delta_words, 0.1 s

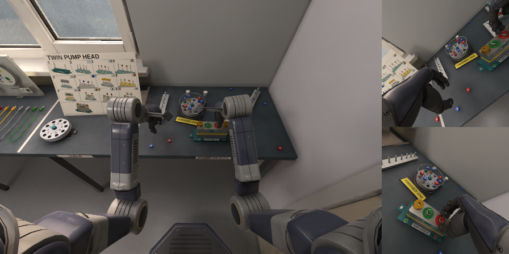R 120 527 436, 1 100 0, 2 0 100, 17, tips 15 31 124, 24 63 126, 6 64 125, -10 40 65, -21 39 59. L -140 503 394, -1 100 -1, -14 -1 -99, 31, tips 15 -24 124, 24 -70 125, 6 -70 125, -10 -40 66, -22 -39 59. Base. Head 0 52. Camera 636, 0 79 61, 100 0 0

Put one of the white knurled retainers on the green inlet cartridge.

R left 2 up 19 away 8 ccw 1 open 9t500494500i500506500m500505500r500500500l500500500 L right 0 tipaway 0 open 1t500500500i500500500m500500500r499501500l500500500
